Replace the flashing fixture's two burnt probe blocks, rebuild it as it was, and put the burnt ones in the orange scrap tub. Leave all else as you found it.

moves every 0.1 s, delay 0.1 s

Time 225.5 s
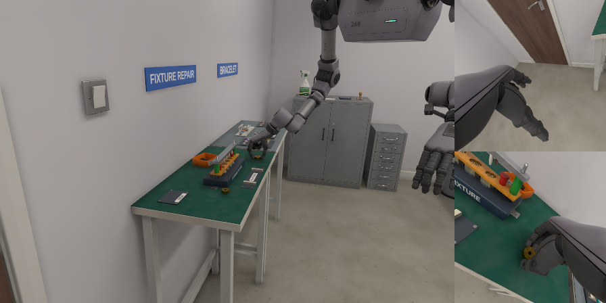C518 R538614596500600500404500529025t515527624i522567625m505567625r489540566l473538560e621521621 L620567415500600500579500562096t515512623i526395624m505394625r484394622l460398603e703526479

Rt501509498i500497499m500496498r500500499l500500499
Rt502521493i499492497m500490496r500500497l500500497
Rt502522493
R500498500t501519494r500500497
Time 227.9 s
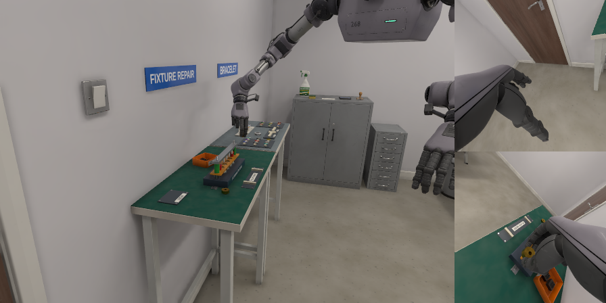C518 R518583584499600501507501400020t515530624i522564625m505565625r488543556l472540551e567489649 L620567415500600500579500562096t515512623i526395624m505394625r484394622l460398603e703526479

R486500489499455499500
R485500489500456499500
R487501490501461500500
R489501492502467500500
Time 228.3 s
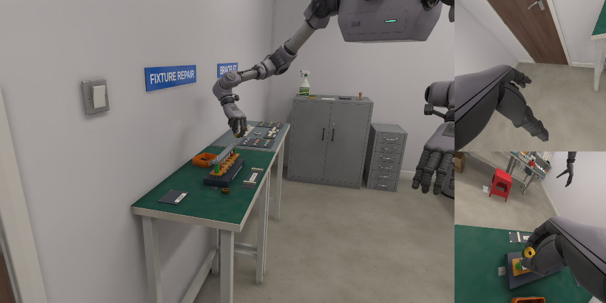C518 R512582580500600499566499425020t515530624i522564625m505565625r488543556l472540551e561509629 L620567415500600500579500562096t515512623i526395624m505394625r484394622l460398603e703526479

R493502495502476500500m500485493
R496503497501484499500
R498503498501492499500
R499502499
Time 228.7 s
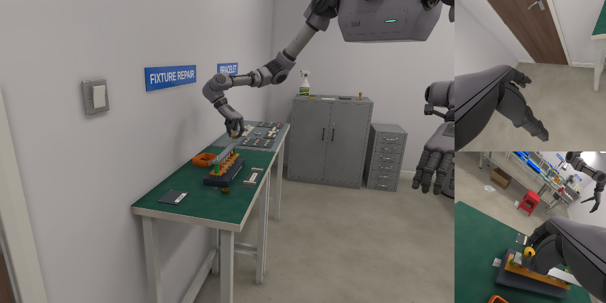C518 R508583577500600499589500454020t515530624i522564625m505565625r488543556l472540551e557516612 L620567415500600500579500562096t515512623i526395624m505394625r484394622l460398603e703526479

hold
R501500500501500501500
R500500500
hold
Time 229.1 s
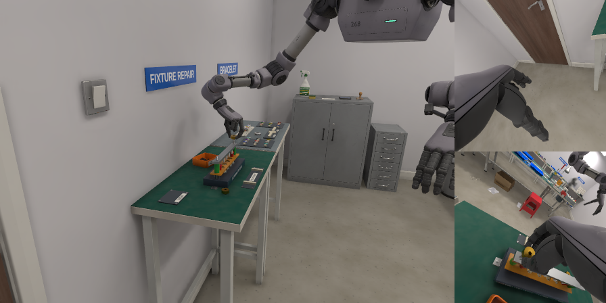C518 R508583577500600500591500458020t515530624i522564625m505565625r488543556l472540551e557517611 L620567415500600500579500562096t515512623i526395624m505394625r484394622l460398603e703526479

hold
hold
R500503502500500499500
R500505502
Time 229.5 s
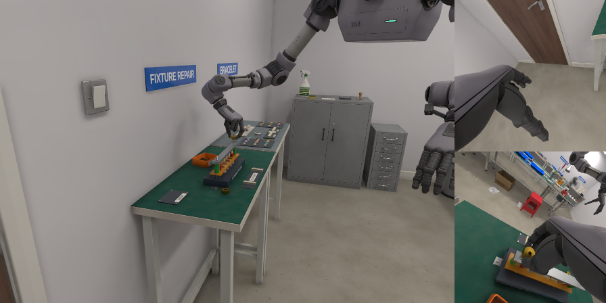C518 R508584577500600500591500458020t515530624i522564625m505565625r488543556l472540551e557517611 L620567415500600500579500562096t515512623i526395624m505394625r484394622l460398603e703526479

R501504500
R501502499
R501501500
R501501501
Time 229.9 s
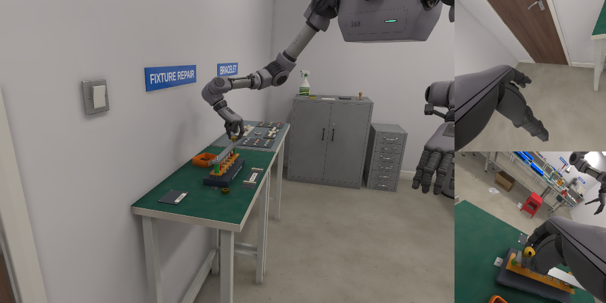C518 R508585577501600500591500458020t515530624i522564625m505565625r488543556l472540551e557518609 L620567415500600500579500562096t515512623i526395624m505394625r484394622l460398603e703526479

R500501502
R499500502
R498500501t502525491
hold
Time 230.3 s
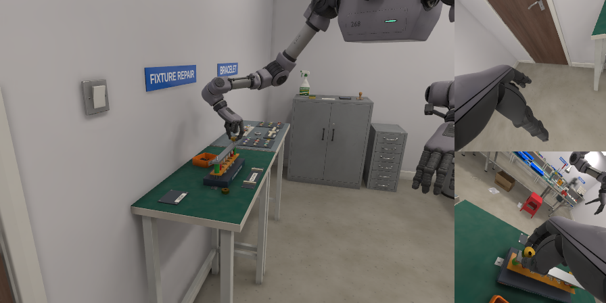C518 R508586578501600500591500458020t515530624i522564625m505565625r488543556l472540551e557518610 L620567415500600500579500562096t515512623i526395624m505394625r484394622l460398603e703526479

R498500500
R499500499
R500501499
R500501500
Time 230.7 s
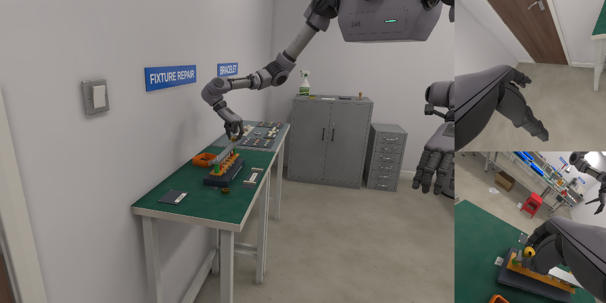C518 R508586578501600500591500458020t515530624i522564625m505565625r488543556l472540551e557518609 L620567415500600500579500562096t515512623i526395624m505394625r484394622l460398603e703526479

R500501500
hold
R500500500
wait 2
R500502500
R500504500
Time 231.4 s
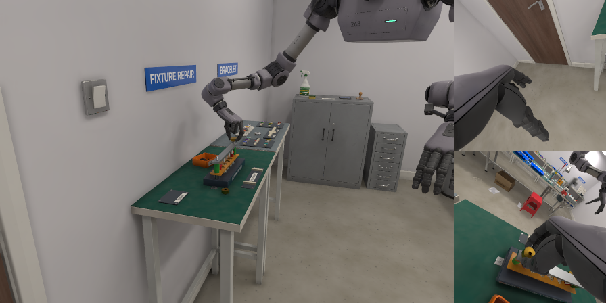C518 R508586578500600500591500458020t515530624i522564625m505565625r488543556l472540551e557518609 L620567415500600500579500562096t515512623i526395624m505394625r484394622l460398603e703526479

R500504500
R500504500
hold
hold
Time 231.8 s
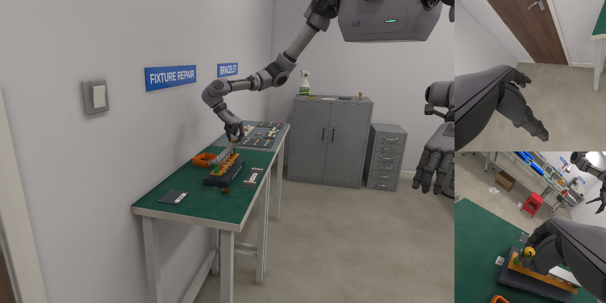C518 R508588578501600500591500458020t515530624i522564625m505565625r488543556l472540551e557518608 L620567415500600500579500562096t515512623i526395624m505394625r484394622l460398603e703526479

R500501500500511500500t502523492i499489497m500486494
R500501500500523500500t501520493i499491497m500487494
R500501500500529500500t501518494i500492497m500488495
R500501500500530501500t501517495i500493498m500489496
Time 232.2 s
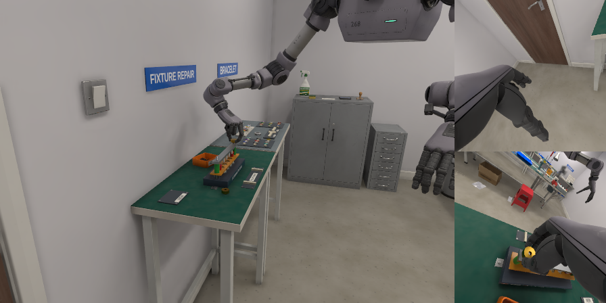C518 R508588578501600500579500439020t515529624i522564625m505565625r488543556l472540551e558517612 L620567415500600500579500562096t515512623i526395624m505394625r484394622l460398603e703526479

R500500500500529501500t501516495
R500500500500527500500t501515496
R500501500499517500500t501515496i500494498m500490496
hold
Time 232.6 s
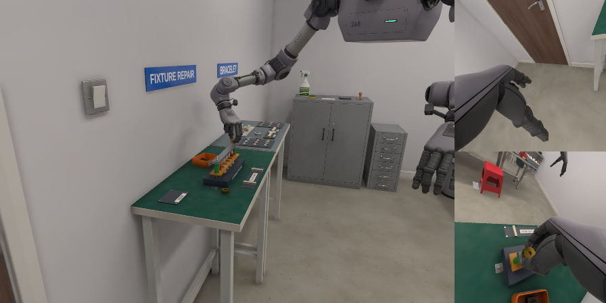C518 R508588577501600500549500413021t515529624i522564625m505565625r488543556l472540551e562512625 L620567415500600500579500562096t515512623i526395624m505394625r484394622l460398603e703526479

R499500500500501500500t501515496
Ri500495499
Rt501514496
Rt501511497i500496499m500493497
R501500499t500504499i500498499m500497499
R503500497t500499500i500500499m500501500
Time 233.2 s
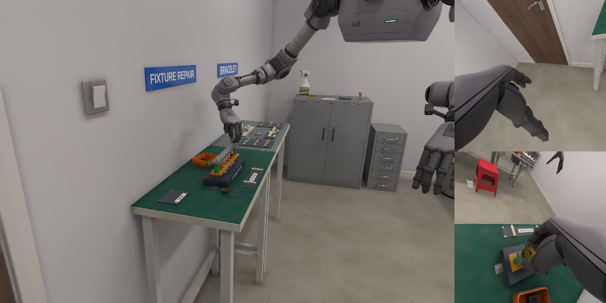C518 R508588577501600500547500412021t515529624i522565625m505565625r488543556l472540551e563511627 L620567415500600500579500562096t515512623i526395624m505394625r484394622l460398603e703526479

R508501495i500501500
R512501493t500501500i500502500
R515501492t501502499m500502500
R515501490t501503499i500504500m500503500
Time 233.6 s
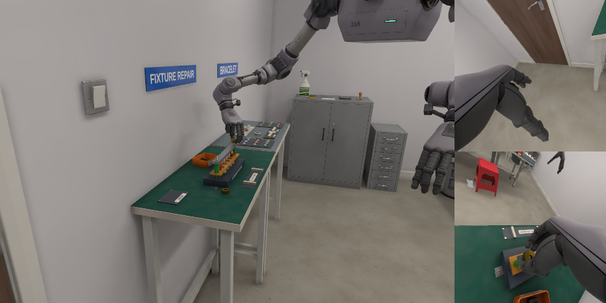C518 R511588576500600501547500412030t513521625i522565625m505566625r488543556l472540551e564512628 L619567415500600500579500562096t515512623i526395624m505394625r484394622l460398603e703526479

R511501486t501503499i501506501m500506501r500499503l500499502
R504500483t500504499r500498506l500499504
R496500483t499505499r500498508l500499504
R489500485m500501500l500499505
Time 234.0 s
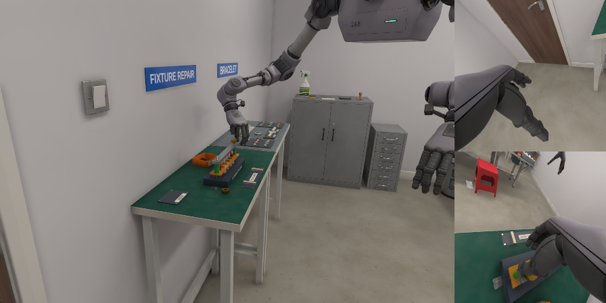C518 R515588572501600501547500412038t518519625i523571625m505571625r488541558l473539553e567514627 L620567415500600500579500562096t515512623i526395624m505394625r484394622l460398603e703526479

R483499490t493504499i500501500r500500504l500499504
R480499496t490498500l500499504
R482500506t490492501r500500502
R488501513t494489502
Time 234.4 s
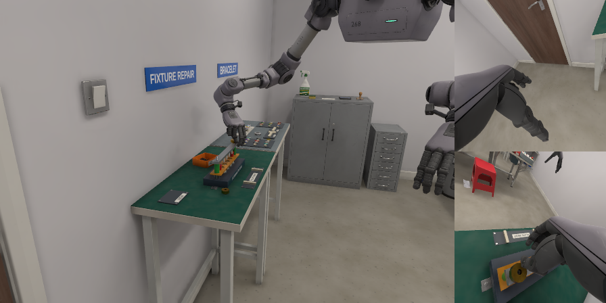C518 R512588567501600500546500411026t519531622i523572625m505572625r489540565l473538558e565516621 L620567415500600500579500562096t515512623i526395624m505394625r484394622l460398603e703526479

R497501516t497488502
R504501517t500489502
R511501513t503492501
R515501509t505496501
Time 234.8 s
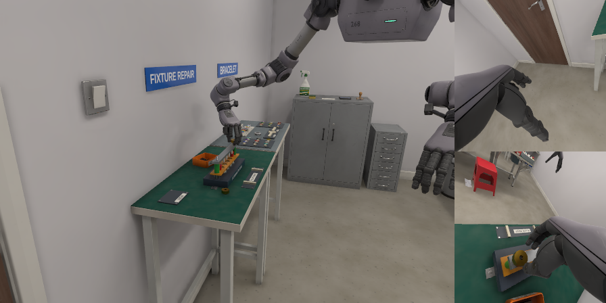C518 R508588572500600500547500412037t508520624i523572625m505572625r489540566l473538560e563514623 L619567415500600500579500562096t515512623i526395624m505394625r484394622l460398603e703526479

R517501502t507500500
R516500497t507504500
R511500490t505507500
R504500486t503508500
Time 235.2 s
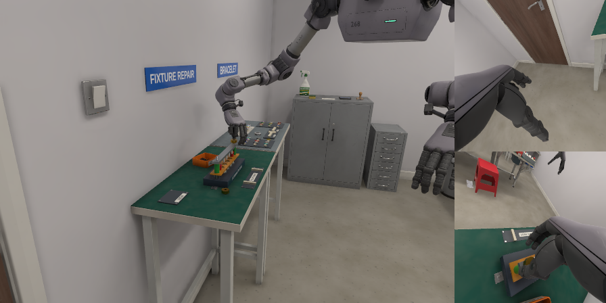C518 R514588574500600500547500412044t515513625i523572625m505572625r489540566l473538560e567512628 L620567415500600500579500562096t515512623i526395624m505394625r484394622l460398603e703526479

R496500485t500508499
R490500486t498508499
R484499489t494507499
R480499494t490504500
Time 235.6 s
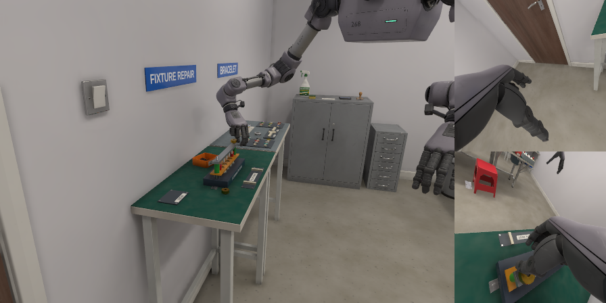C518 R514589570501600500546500411036t524521624i523572625m505572625r489540566l473538560e567515624 L620567415500600500579500562096t515512623i526395624m505394625r484394622l460398603e703526479

R481500504t491496501
R487501512t491491501
R496501516t494488502
R503501518t497486502
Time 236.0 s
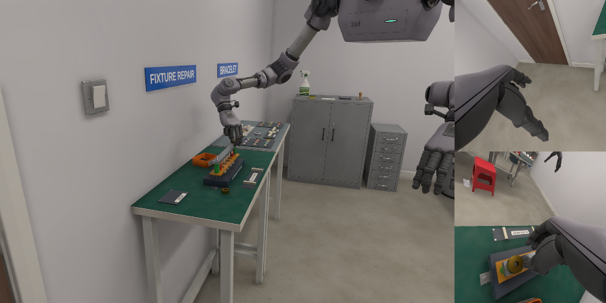C518 R508588569500600500547499412026t514532623i523572625m505572625r489540566l473538560e563516620 L620567415500600500579500562096t515512623i526395624m505394625r484394622l460398603e703526479

R509501516t501487502
R515501512t505491501
R518501504t507497501
R516501497t507502500
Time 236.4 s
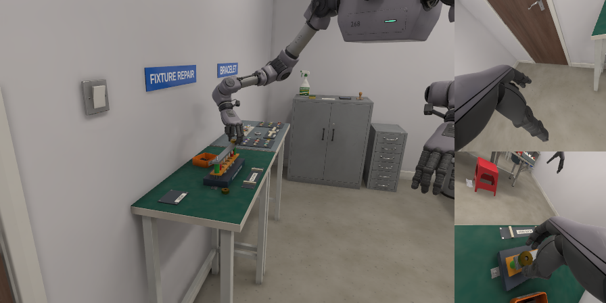C518 R510588575500600500547500412043t508514625i523572625m505572625r489540566l473538560e564513626 L619567415500600500579500562096t515512623i526395624m505394625r484394622l460398603e703526479

R510500491t505506500
R505500487t503508499
Rt501508499
R499500495t499509499
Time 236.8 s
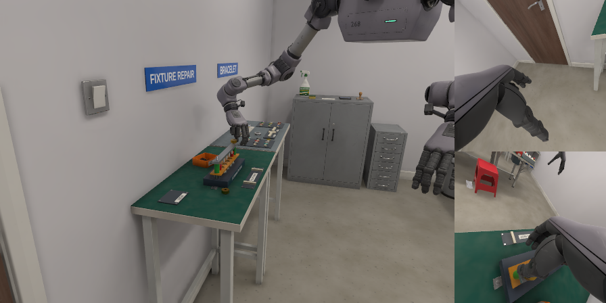C518 R515589572501600500547500412043t518514625i523572625m505572625r489540566l473538560e568514627 L620567415500600500579500562096t515512623i526395624m505394625r484394622l460398603e703526479

Rt497508499
Rt496507499
R499499499t495505500
Rt495503500
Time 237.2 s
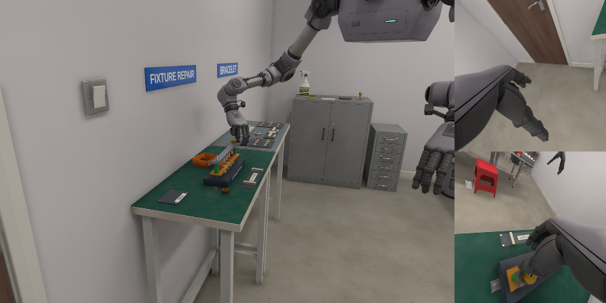C518 R516589571501600500547500412035t519522624i523572625m505572625r489540566l473538560e568514626 L620567415500600500579500562096t515512623i526395624m505394625r484394622l460398603e703526479

Rt495501500
hold
Rt495498500
R495500497t495497500
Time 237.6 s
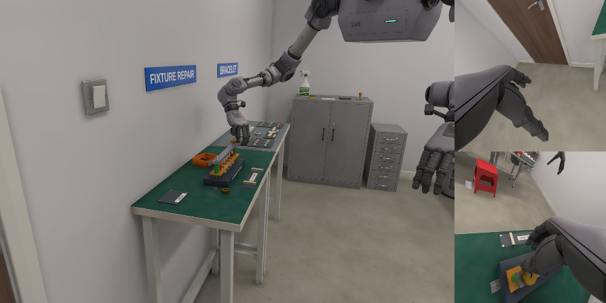C518 R516589571501600500547500412032t516525624i523572625m505572625r489540566l473538560e568514626 L620567415500600500579500562096t515512623i526395624m505394625r484394622l460398603e703526479

R491500492
R486500490t495495500
R481500494t494493501
R481500502t494490501
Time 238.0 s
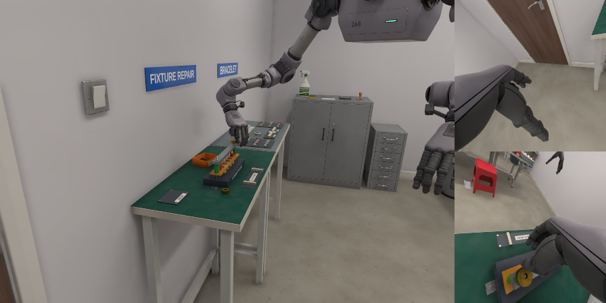C518 R514589568501600500547499412029t516529623i523572625m505572625r489540566l473538560e567516623 L620567415500600500579500562096t515512623i526395624m505394625r484394622l460398603e703526479

R485500509t496488501
R492501514t499488501
R499501516t501490501
R506501515t503494501
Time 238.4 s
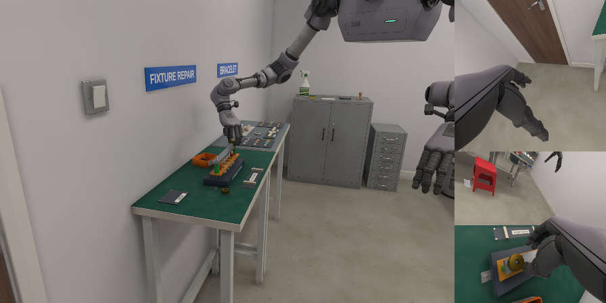C518 R507588570500600500547500412037t509520624i523572625m505572625r489540566l473538560e563516620 L619567415500600500579500562096t515512623i526395624m505394625r484394622l460398603e703526479

R511500512t504498501
R514500507t505502500
R515500500t504504500
R512500493t503505500
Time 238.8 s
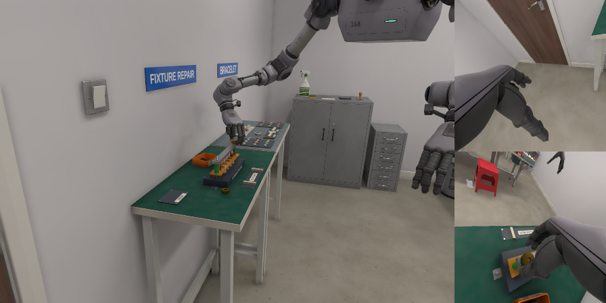C518 R511589575501600500547500412044t513514625i523572625m505572625r489540566l473538560e565513627 L620567415500600500579500562096t515512623i526395624m505394625r484394622l460398603e703526479

R508500488t502507500
R502500486t501507499
R494500485t499508499
R488500487t497508499
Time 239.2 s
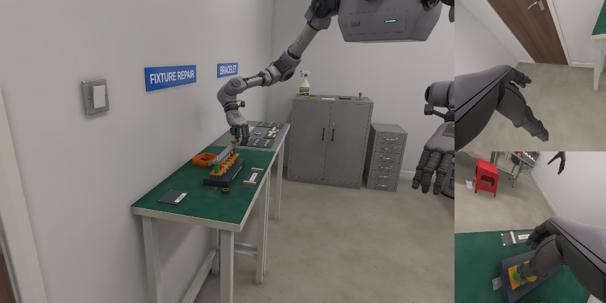C518 R515589571501600500547500412042t519516625i523572625m505572625r489540566l473538560e568514626 L620567415500600500579500562096t515512623i526395624m505394625r484394622l460398603e703526479

R482499490t493507499
R480500497
R482500506t489494501
R489501513t492490502
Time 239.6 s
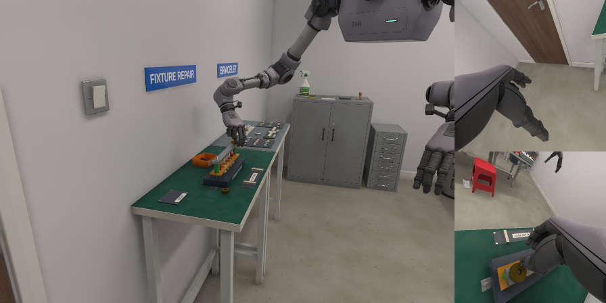C518 R510589567501600500546500411025t519532622i523572625m505572625r489540566l473538560e565516620 L620567415500600500579500562096t515512623i526395624m505394625r484394622l460398603e703526479

R497501517t495487502
R504501517t499487502
R511501514t502489501
R516501509t506494501
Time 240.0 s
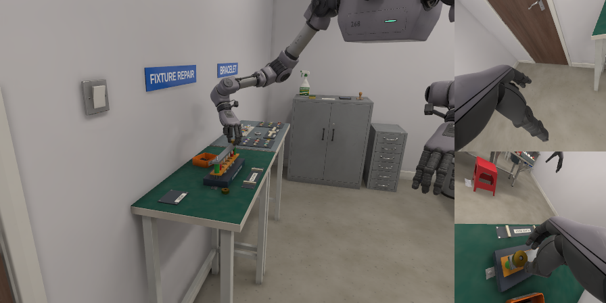C518 R508588572500600500547500412036t507522624i523572625m505572625r489540566l473538560e563514623 L619567415500600500579500562096t515512623i526395624m505394625r484394622l460398603e703526479

R518501502t508499501
R515501495t508504500
R510501489t506507500
R504500485t503508499
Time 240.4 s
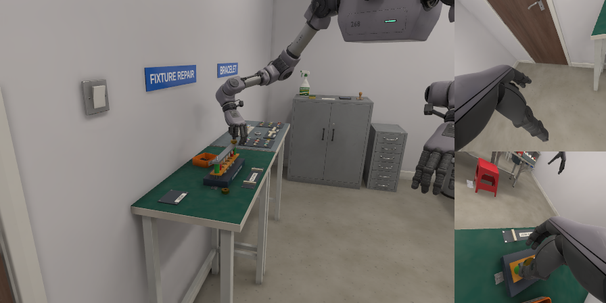C518 R514589574500600500547500412045t514512625i523572625m505572625r489540566l473538560e567513628 L620567415500600500579500562096t515512623i526395624m505394625r484394622l460398603e703526479

R499499484t500509499
R493499483t498510499
R485499482t496508499
R480499490t494503500
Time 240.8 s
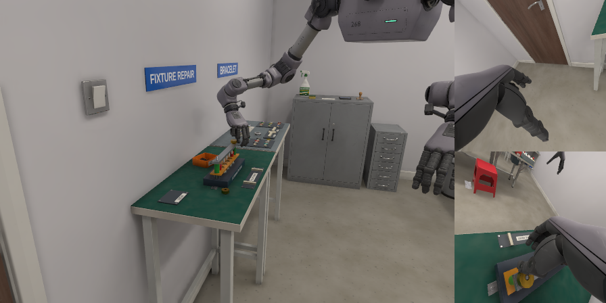C518 R515589568501600500547500412035t520522624i523572625m505572625r489540566l473538560e568516623 L620567415500600500579500562096t515512623i526395624m505394625r484394622l460398603e703526479

R479499504t496499500
R483500515t499497501
R488500521
R498500522t500497501
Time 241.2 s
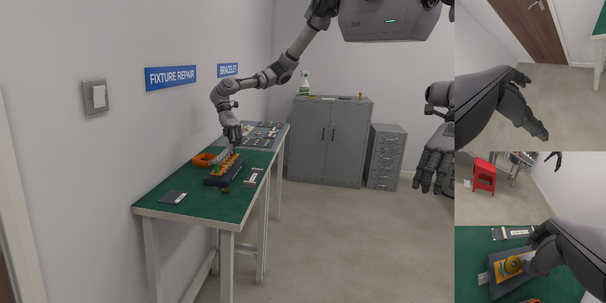C518 R507589568501600500547500412033t515524624i523572625m505572625r489540566l473538560e562516618 L620567415500600500579500562096t515512623i526395624m505394625r484394622l460398603e703526479

R508500523
R510500516t500499500
R505500508
hold
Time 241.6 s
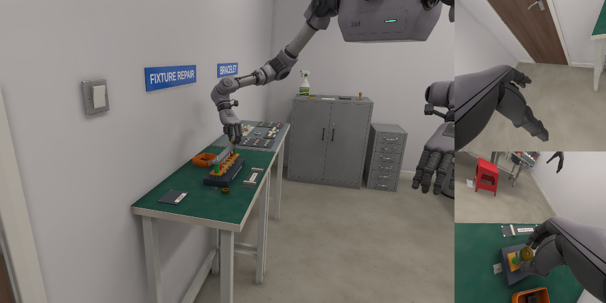C518 R508589577500600500547500412036t515521625i523572625m505572625r489540566l473538560e563512626 L620567415500600500579500562096t515512623i526395624m505394625r484394622l460398603e703526479

hold
hold
R500501499500502500500t500505500i500496500m500496500
R500501499500504500500t500506500i500495500m500495500
